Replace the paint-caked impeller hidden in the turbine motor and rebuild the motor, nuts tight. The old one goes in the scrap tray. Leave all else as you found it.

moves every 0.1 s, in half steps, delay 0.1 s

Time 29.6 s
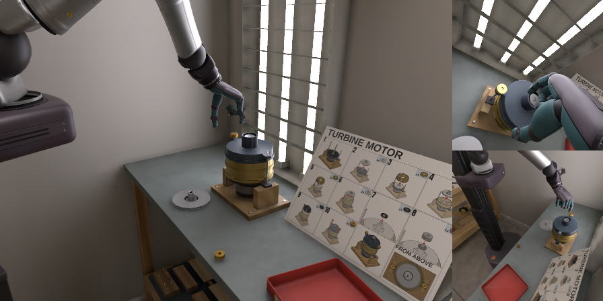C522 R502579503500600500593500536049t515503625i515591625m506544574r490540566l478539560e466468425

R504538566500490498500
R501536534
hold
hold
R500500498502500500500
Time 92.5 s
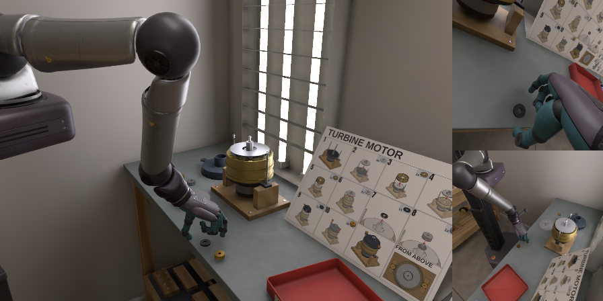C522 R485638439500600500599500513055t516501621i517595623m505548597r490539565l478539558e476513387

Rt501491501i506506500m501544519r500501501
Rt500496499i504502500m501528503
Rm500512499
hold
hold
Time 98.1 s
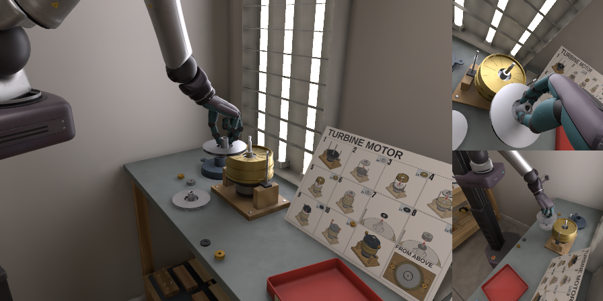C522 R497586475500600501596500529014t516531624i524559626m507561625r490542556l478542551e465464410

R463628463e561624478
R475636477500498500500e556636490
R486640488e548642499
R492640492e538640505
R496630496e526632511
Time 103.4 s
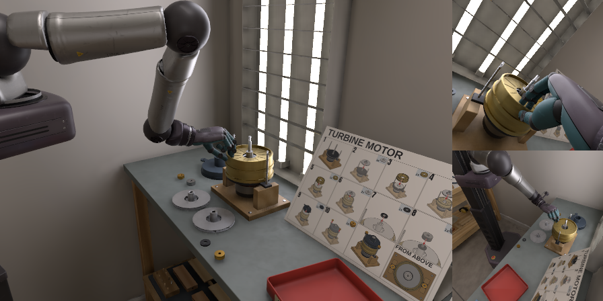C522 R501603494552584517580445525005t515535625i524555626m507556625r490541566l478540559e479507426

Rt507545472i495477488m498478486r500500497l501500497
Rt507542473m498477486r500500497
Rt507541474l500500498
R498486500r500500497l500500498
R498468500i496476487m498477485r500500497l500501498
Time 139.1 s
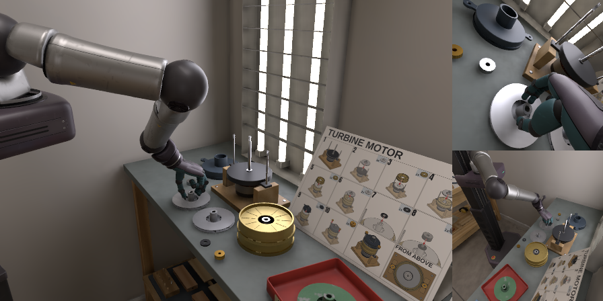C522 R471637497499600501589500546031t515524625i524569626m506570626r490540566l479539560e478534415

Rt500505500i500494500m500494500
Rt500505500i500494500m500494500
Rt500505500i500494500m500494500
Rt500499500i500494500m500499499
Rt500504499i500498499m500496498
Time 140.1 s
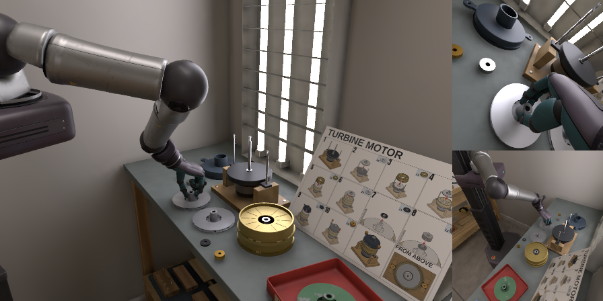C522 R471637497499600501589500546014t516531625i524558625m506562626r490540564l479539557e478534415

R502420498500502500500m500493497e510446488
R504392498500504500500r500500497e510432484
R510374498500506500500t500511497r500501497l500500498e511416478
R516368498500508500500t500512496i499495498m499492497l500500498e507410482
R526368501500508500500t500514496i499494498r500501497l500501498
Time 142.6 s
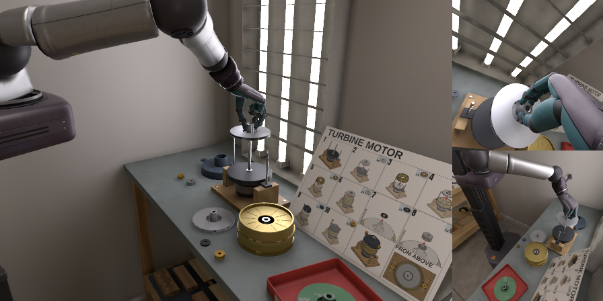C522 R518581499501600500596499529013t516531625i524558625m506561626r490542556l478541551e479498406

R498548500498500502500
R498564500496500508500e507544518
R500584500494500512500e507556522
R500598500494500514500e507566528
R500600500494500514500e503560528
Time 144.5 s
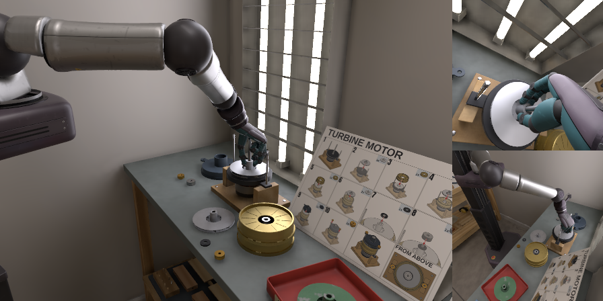C522 R518611500489599494595512529016t516529625i524559625m506562626r489543556l478542551e480516415

R498462500i500511500r501497503l500500503e500482492
R498432500t500496500i499507500m500505500r500499505l501498504
R498402498t499500500r500499503l501498506
R498380500r500500502e497436480
R496372500r500500502l500499504e495434482
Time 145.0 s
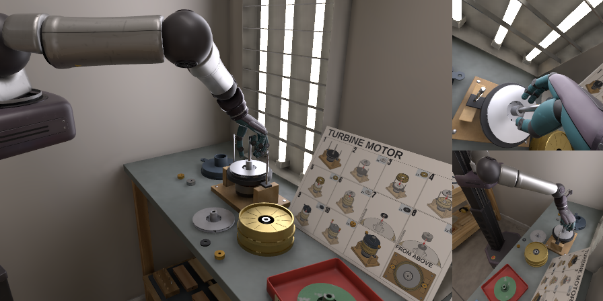C522 R518602500489599494595512529034t515522625i524570625m506571626r490541560l478540555e480510413

R494384490500500496500t500501500r500500502
R491412472502502490500r500500502
R486454444505506480500r500500502l501500501
R479496413507510472500r500500502e486474422
R473532393507510468500r500500502e487500414
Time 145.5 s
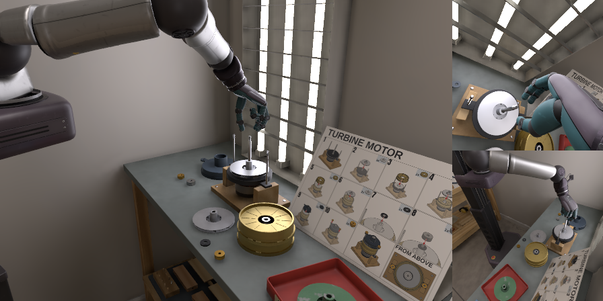C522 R518581496495600495596506528032t515523624i523570625m506571626r490541563l478539559e479497406

R470554383509510466500r500500502e487524410
R470570383509510464500e487544412
R470576385509512462500e487562418
R467580389509512462500e484580423
R469582391509510462500e480590429
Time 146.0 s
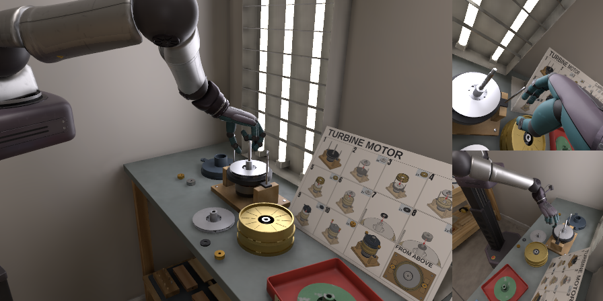C522 R514591473519598501596481520032t515523624i523570625m506571626r490541566l479539560e476502387

R469584393509510462500
R471588395509510462500
R473586403509510464500e469598451
R475580417509510468500e469594461
R480562439507508474500e475576473
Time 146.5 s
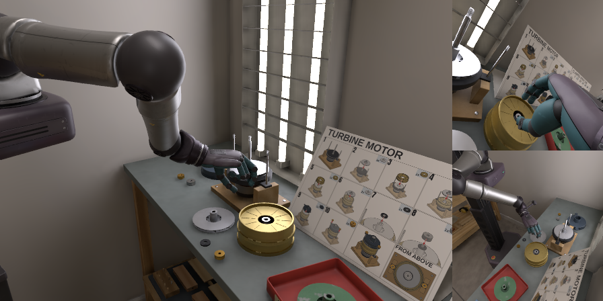C522 R509609450545589504589455510032t515523624i523570625m506571626r490541566l479539560e471521374

R487536466e484546488
hold
hold
hold
R498500500
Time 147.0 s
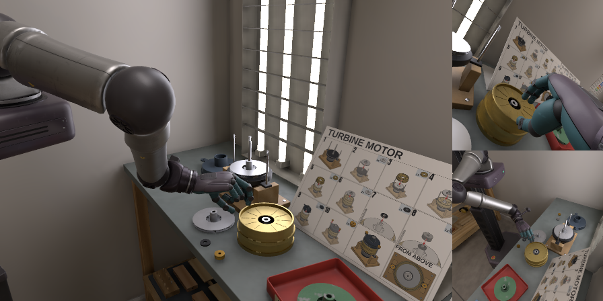C522 R507617443554584505584445506032t515523624i523570625m506571626r490541566l479539560e467531370

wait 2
R498514500
R498530498
R498540498
R498538500
R498534500
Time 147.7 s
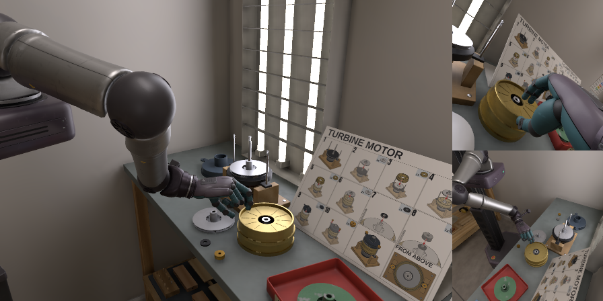C522 R507621442554584505584445506032t515523624i523570625m506571626r490541566l479539560e467533371

R496528500
R498518498e496516502
R498508500e496510498
hold
hold
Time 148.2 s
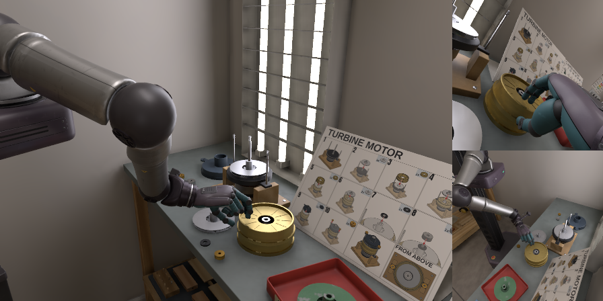C522 R507626442554584505584445506032t515523624i523570625m506571626r490541566l479539560e467537373

hold
Rt500505500i500495500m500494500
hold
Rt500505500i500495500m500494500
Rt500505500i500495500m500494500
Rt500504500i500495500m500494500
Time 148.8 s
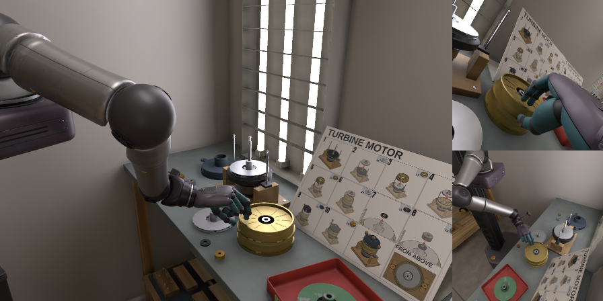C522 R507626442554584505584445506022t515528624i523566625m506565626r490541566l479539560e467537373

Rt500504500i500495500m500494500
Rt500505500i500495500m500494500
Rt500505500i500495500m500494500
Rt500505500i500495500m500494499
Rt500505500i500495500m500499499
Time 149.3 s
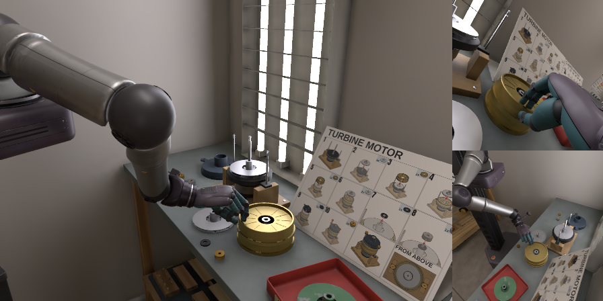C522 R507626442554584505584445506008t515535625i524558626m506557626r490541566l479539560e467537373

Rt500501500i500494500
Rt501510497i499495498m500494497l500500499
Rt503527487i497487493m499484492r500500498l500500498
Rt506542474i495479488m498477486r500500497l501500497
Rt507544471i495477487m498476485
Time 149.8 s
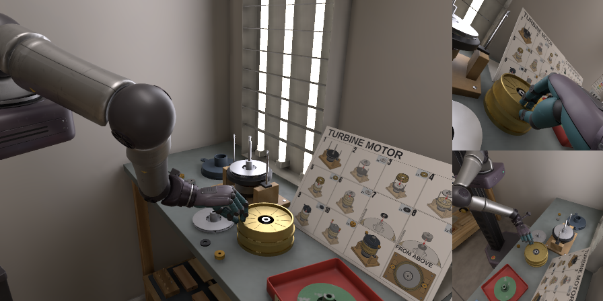C522 R507626442554584505584446506002t515538624i524555626m506555625r490541566l479539559e467537373

Rt507542473r500500497l501501497
R498488500r500500497
R498470500t507540474l500500498
R498446498r500500497l500500498
R498426500e503450480
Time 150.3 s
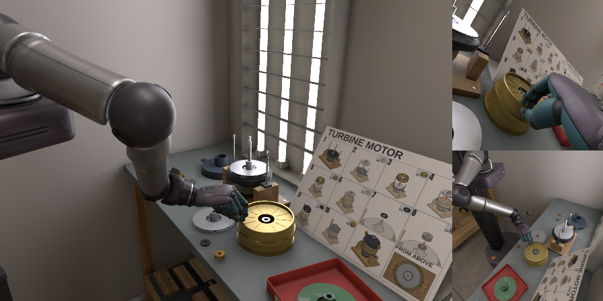C522 R507625442554584505584446506000t516541623i522555625m506554625r490541561l479540555e467536372

R498430498i496476487r500501497l500501498e501452480
R498452500
hold
Rt506540474r500501498l500501498
hold
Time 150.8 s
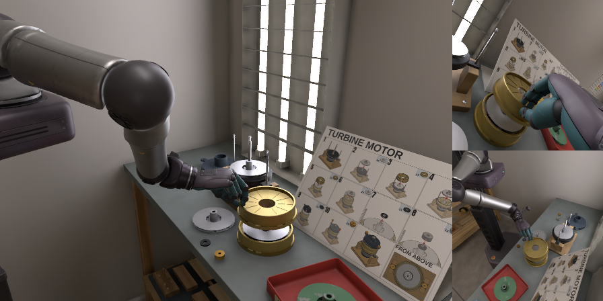C522 R507614442554584505584446506000t516541623i523555625m506554625r490541558l479540553e467528369

hold
R498472500
R498444502500498498500
R498408504500496498500e497434482
R496388508500494498500e495414478
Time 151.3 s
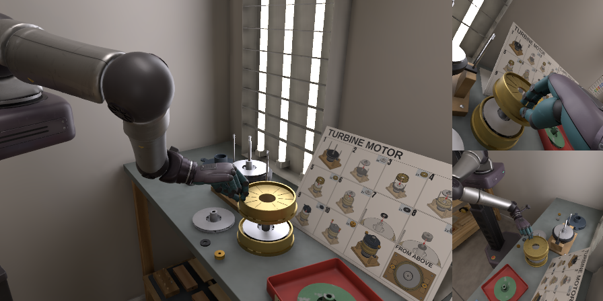C522 R507609442554584505584446506000t515541623i523555625m506554625r490542556l478541551e468525369

R493374520500490498500
R493374534500488498500e494404490
R490380554500488498500e502418512
R488392574500488498500e509438526
R485412596500488498500
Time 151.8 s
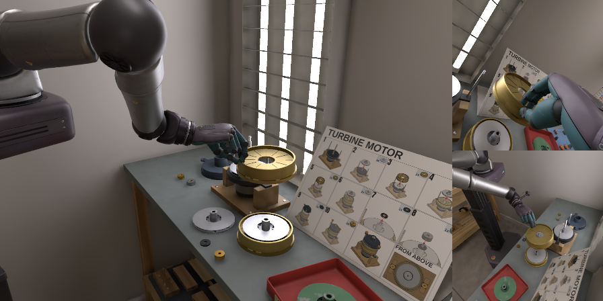C522 R507586447554584509583445511000t515541623i523555625m506554625r490542556l478541551e467507366

R485430610500488500500
R482452622500488500500
R482470626500488498500e543512599
R482488630500488498500e543526605
R482502628500488498500e537536607
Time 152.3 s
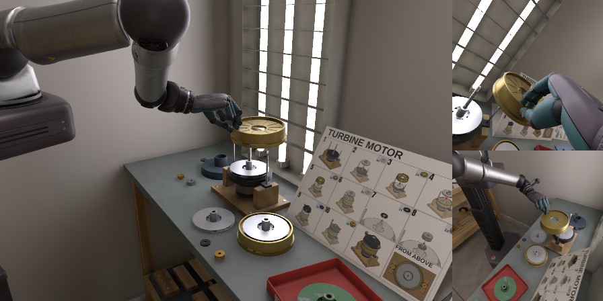C522 R503572473553584513582445519000t515541623i523555625m506554625r490542556l478541551e473501381

R482516616500490498500e531538599
R483524596500490498500
R488518562t505540475r499501500l500501500
hold
hold
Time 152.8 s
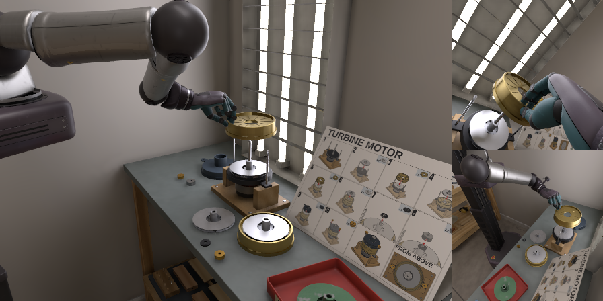C522 R501576493552584516580445524000t515541623i523555625m506554625r490542556l478541551e479508400

hold
hold
R496522500e500522502
R494550500e504542508
R494584500500500502500
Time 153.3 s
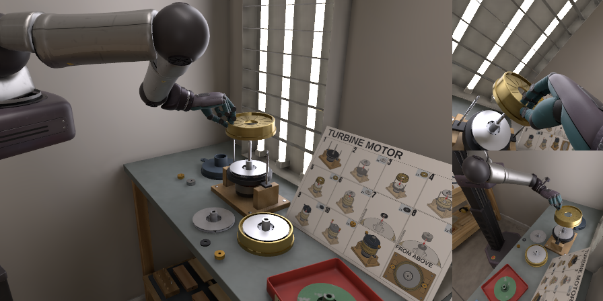C522 R501577494552584517580445525000t515541623i523555625m506554625r490543556l478542551e480509402

R496604500500500504500
R498618500e499574522
R498618500500498504500e495578520
R498600500500498504500
R498576498
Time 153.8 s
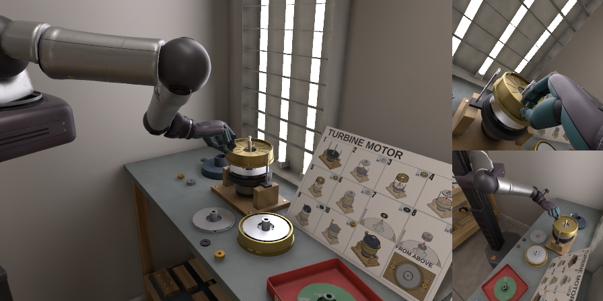C522 R500600494550585517581448525000t515541623i523555625m506554625r490543556l478542551e480523405

R498552498
R498538498
R498520498
hold
hold
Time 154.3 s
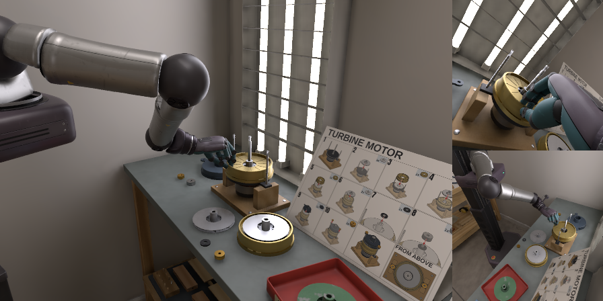C522 R500611494549586517582449525000t515541623i523555625m506554625r490543556l478542551e479530408

hold
R498498500500500500500t503531484i497482491m499481489
Rt501511496i499493498m500493497
R500496500t500499500i501501500m500501500
R500492498t501497500i503503500m500503500
R498476498t500496500i501505500m499505500
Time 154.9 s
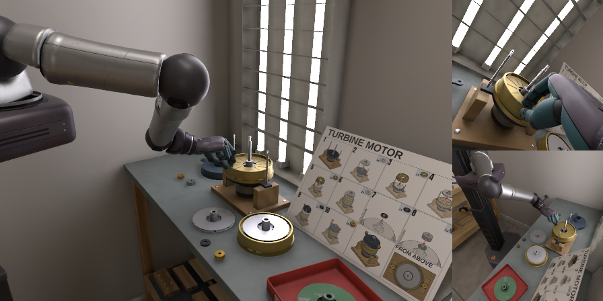C522 R500611494548586517582449526000t515539624i520555625m506554626r490543556l478542551e479530408

R498456498t500485500i501516500m500517499r500499502l501498502e502478490
R502438494500502504500t500484500i502513500m500515499r500498506l500499503e505458480
R506428484498504510500t500489501m501510500r500499504l500499504e503448468
R521442459498506516500i501502500r500499503l500499503e500440442
R534464431495510520500r500500502l501497504e492448424
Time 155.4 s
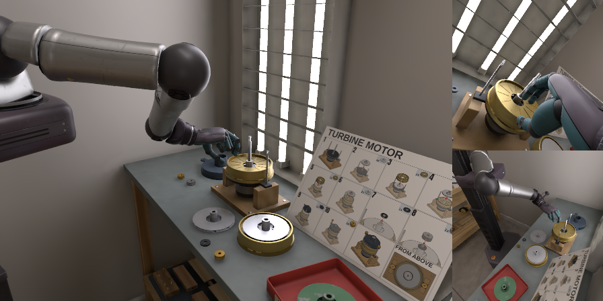C522 R501603494548586516583449525031t515524624i523570625m506570625r490541560l478541553e479524405

R547494407495512526500t500501500l501498503e487452414
R553516398495512528500r500500502l501499503e483460409
R555536394495512530500r500500502
R555542394495512530500r500500502e476472423
R553550394493512532500r500500502l500501501e478478439
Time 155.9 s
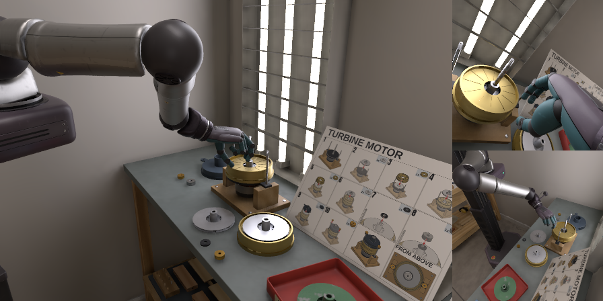C522 R509600478534594510591465520033t515523625i524571625m506571626r490541563l479538558e477515388

R553552396493512532500e480484449
R553556398493514530500
R551558400495514530500r500499501
R547558411495512526500
R538552427495510522500e496498492
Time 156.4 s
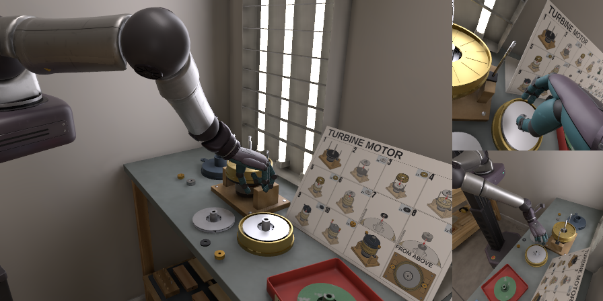C522 R520612456513599504598487513032t515523624i524571625m506571626r490541565l478539559e473511378

R523534455498506514500
hold
hold
hold
R498498498
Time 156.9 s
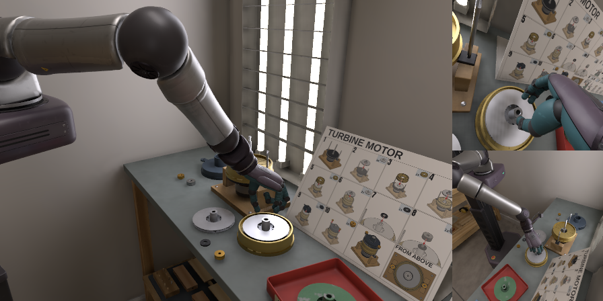C522 R526620444500600501600500508032t515523624i524571625m506571626r490540566l478539559e472511377

hold
R498508498
R498522498
R496534500
R498538500
R498536500
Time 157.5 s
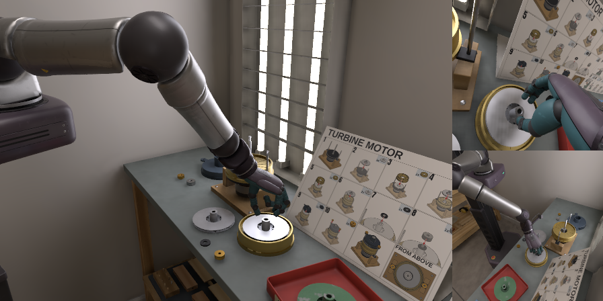C522 R526623444500600501600500507032t515523624i524571625m506571626r490540566l478539559e473513377

R496532500
R498522500e500526502
R496512500500500500500
R498504500
hold
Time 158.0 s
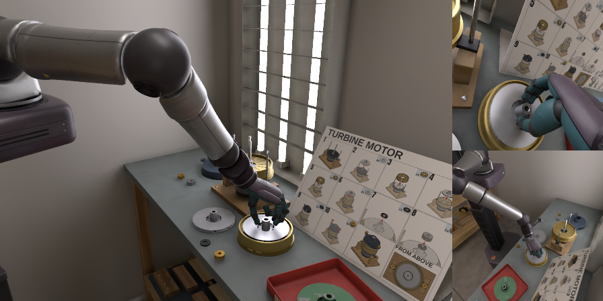C522 R526629444500600501600500507032t515523624i524571625m506571626r490540566l478539559e473518378

hold
hold
Rt500505500i500495500m500494500
hold
Rt500505500i500495500m500494500
Rt500505500i500495500m500494500
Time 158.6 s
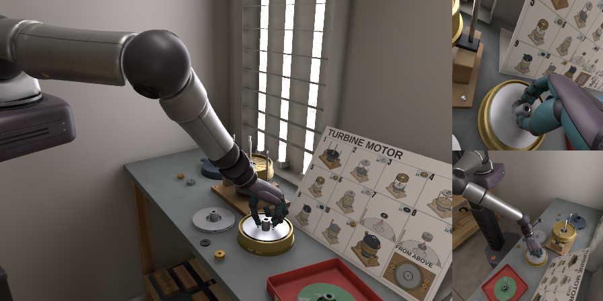C522 R526630444500600501600500507028t515525624i524568625m506568626r490540566l478539559e473519378

Rt500504500i500495500m500494500
Rt500505500i500495500m500494500
Rt500499500i500494500m500499500
Ri500495500m500500499
Rt500504499i499499500m500497499
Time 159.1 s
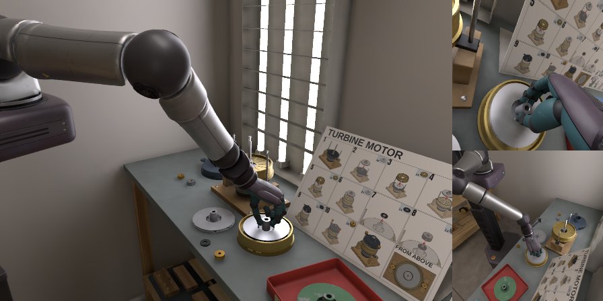C522 R526630444500600501600500507016t515530625i524560626m506561627r490540566l478539559e473519378

Rt501511498i499499499m500494498r500500499
Rt501514497i499498499m500493498r500500497l501500497
Ri499496499
R498496500i499495498r500500497
R498478500m499493497r500500497l501501498
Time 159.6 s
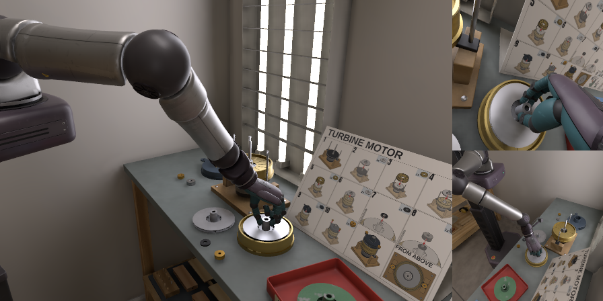C522 R526630444500600501600500507015t515531625i524560626m507561626r490540564l479539557e473519378

R498452500l501501498
R498416500r500500497l500500498e494432490
R496388500t501512496r500500497l500500498e488406486
R496370504500496500500t501514496m500492497l500500498e484396490
R496364512500492500500t501515495i499494498r500501497l500501498e480386497
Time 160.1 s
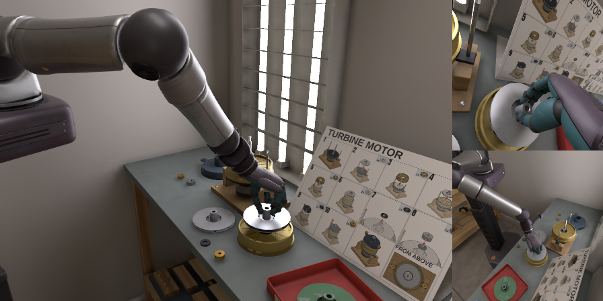C522 R526619444500600501600499507014t515531625i524560625m506560626r490540560l479540554e472509377

R493366528500488500500l500501498e480388509
R491372546500488500500e481396521
R486382568500488502500t500514496m499491496r500501499l500501499e487410536
R485394586500488502500e494430550
R483412602500488500500e502448560
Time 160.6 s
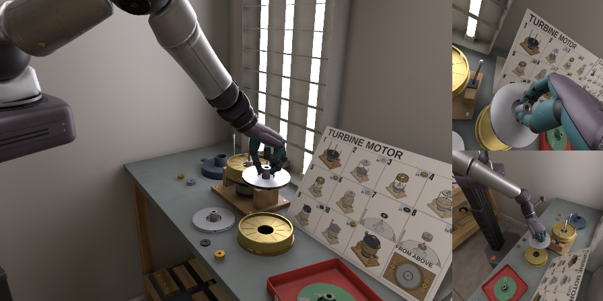C522 R525592451501600501599499514014t515531624i524560625m506561626r490541557l478541551e469487379

R480428615500488500500r500502499e510466568
R480446625500488500500e518484579
R478462629500488500500e523498585
R480478633500488500500e525510589
R478490631500490500500e527522595
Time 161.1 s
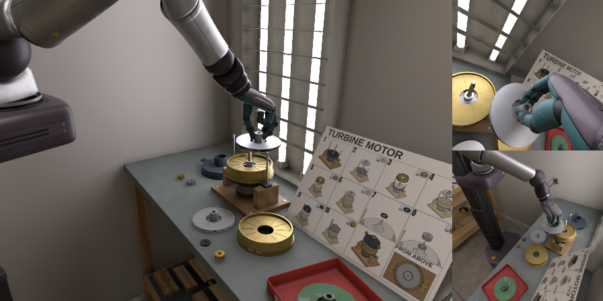C522 R522577474500600501597500523014t515531624i524560625m506560626r490543556l478542551e471480393

R478504621500490500500
R481512601500492500500
R488512566
R493506532
hold
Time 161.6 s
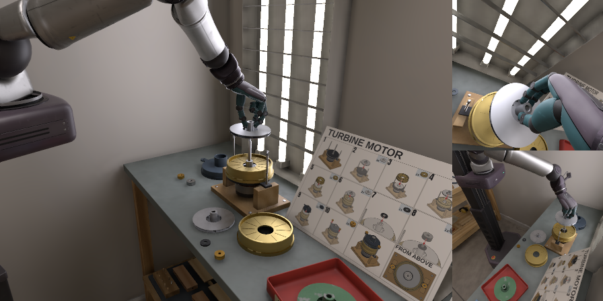C522 R518578498499600501596500529014t515531624i524560625m506560626r490543556l478542551e475485410

R498498500
hold
hold
R498512500498500496500
R498524498496500494500
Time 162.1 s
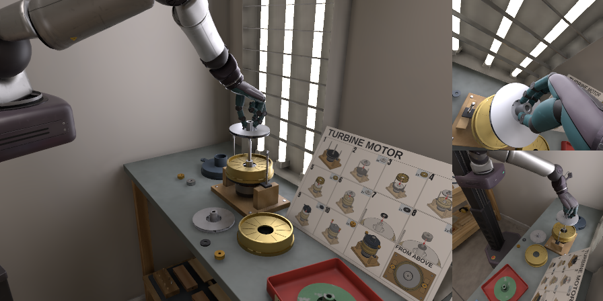C522 R518579499500600501596500529014t515531624i524560625m506560626r490543556l478542551e475485411

R498534498
R498538498
R498552500e512540512
R498568498e514550514
R498582498e515562516
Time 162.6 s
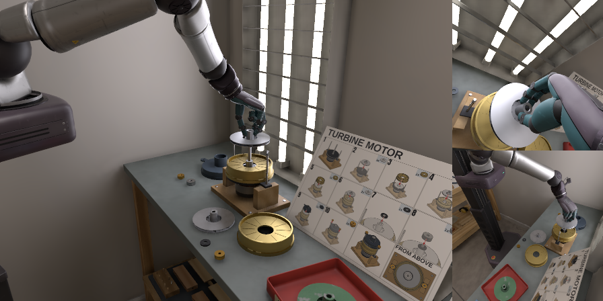C522 R518587499502600499596498529014t515531624i524560625m506560626r490543556l478542551e477489414

R498584500
R496570500
R496552500
R496528498
R498512498
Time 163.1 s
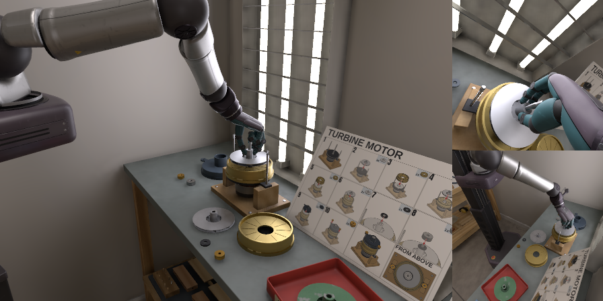C522 R518601499502600499596498529014t515531624i524559625m506560626r490543556l478542551e479500417

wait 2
Rt500507498i500497499m500495498
R498498500t499500500i500499500m500499500
R498496500t500498500i500502500m500502500
R498492500t500496500i500505500m500504500
R498476498t500492500i500510500m500511500r500499502l500499501
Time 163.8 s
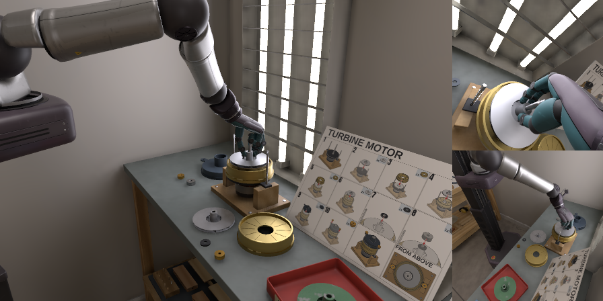C522 R518603499502600499596498529017t514529625i524561625m506562626r490543556l478542551e479500417

R498452498i500509500m500510499r500497503l500500503
R498420498t500496500m500506499r500498506l500499504e490452486
R498398498r500499504e485436482
R496398492500502496500t501501500m500499500r500500503l501498505e483436477
R493414482500502492500r500500502e483442473
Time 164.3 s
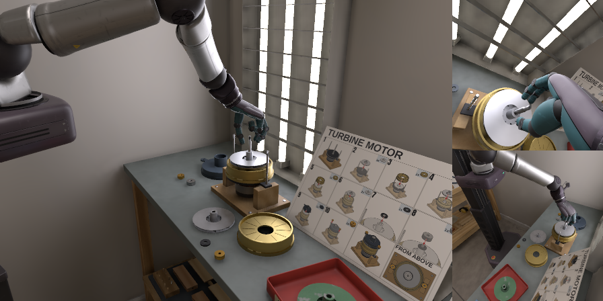C522 R518589499502600499596498529033t514522625i524570625m506571625r490540561l478541555e478493415

R487454456502504488500r500500502e487460462
R482494427502506484500r500500502l500500502e492480450
R477532405505508478500r500500502e498506440
R473556395505510476500r500500502e504530436
R471572395507510474500r500500502e508552436
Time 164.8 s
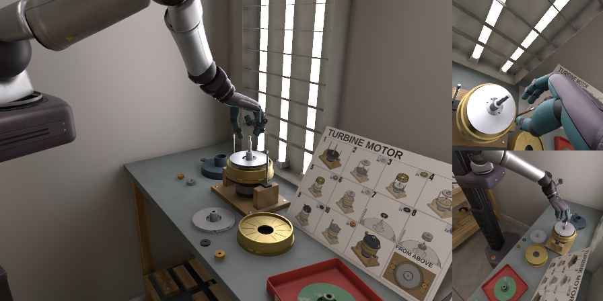C522 R516585487513599501596487525032t515523625i524570625m506570625r490540564l478539559e475485406

R471580395507510472500e510570438
R473584399507510472500e510584442
R473584401507510472500e508590446
R473586403507510472500e504598448
R473590403507510472500
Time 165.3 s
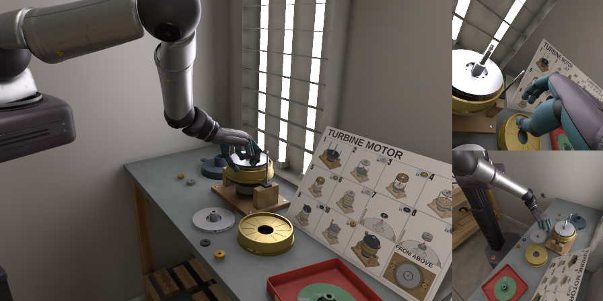C522 R512601465532595503593467517032t515523625i524570625m506570625r490540566l478539560e477499393

R473592405507510472500
R475592409507510472500
R476586419507510474500e485606470
R480576431507508478500
R485550458
